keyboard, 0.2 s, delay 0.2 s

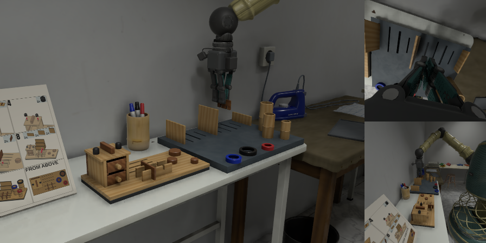R 127 245 1123, 1 100 0, 76 -1 65, 3. Camera 377, 1 28 96, 100 -2 0

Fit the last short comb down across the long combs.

> a22 f1 s39 x3
